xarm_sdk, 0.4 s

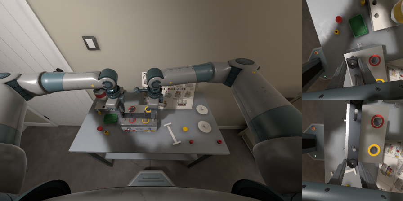R 481 -16 187, 0 0 -100, 99 -11 0, 40. L 485 180 181, 0 0 -100, 99 -11 0, 39. Base. Head 0 49. Camera 135 1 703, 66 0 -75, 0 -100 0
right.set_servo_cartesian([480.9, -15.8, 186.6, 180.0, 0.0, 83.9])
right.set_gripper_position(263)
left.set_servo_cartesian([484.8, 180.4, 180.6, -179.7, 0.2, 83.9])
left.set_gripper_position(262)
base.move(0.0, 0.0, 0.0)
head.move(-0.1, 48.7)

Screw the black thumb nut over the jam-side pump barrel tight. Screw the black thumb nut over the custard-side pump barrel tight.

right.set_servo_cartesian([480.9, -15.0, 185.9, 180.0, 0.1, 82.4])
right.set_gripper_position(0)
left.set_servo_cartesian([484.1, 180.0, 179.7, -180.1, 0.2, 82.5])
left.set_gripper_position(3)
base.move(-0.1, -0.1, 0.0)
head.move(-0.2, 48.6)
